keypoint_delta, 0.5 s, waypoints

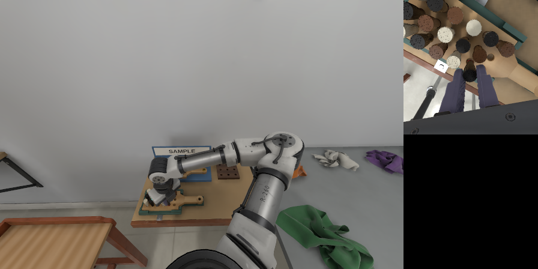R -144 572 290, -5 100 7, 69 -1 72, 17. Base. Camera 647, 0 60 80, 100 0 0

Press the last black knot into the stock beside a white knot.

R500520500512499513489500489
